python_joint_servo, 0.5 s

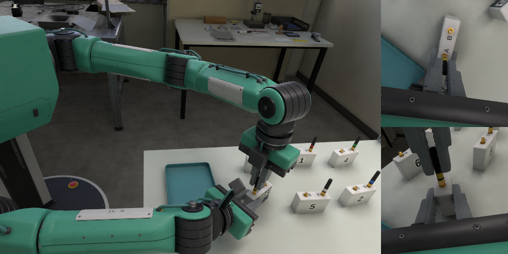R joints 72 -8 -65 37 -64 42 -65, 787 243 40, 20 92 -33, 98 -21 0, 25. L joints 90 22 -72 49 78 -103 -75, 788 248 96, 0 0 -100, 98 -18 0, 7. Torso joints 444. Camera 876 -177 517, -46 68 -57, 80 59 7
right.servo_j([1.262, -0.138, -1.127, 0.646, -1.115, 0.732, -1.134])
right.gripper.move(0.025)
left.servo_j([1.566, 0.387, -1.259, 0.854, 1.357, -1.797, -1.315])
left.gripper.move(0.007)
torso.move(0.444)

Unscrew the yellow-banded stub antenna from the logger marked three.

right.servo_j([1.264, -0.135, -1.130, 0.649, -1.117, 0.732, -1.128])
right.gripper.move(0.000)
left.servo_j([1.551, 0.378, -1.211, 0.845, 1.313, -1.825, -0.219])
left.gripper.move(0.000)
torso.move(0.443)
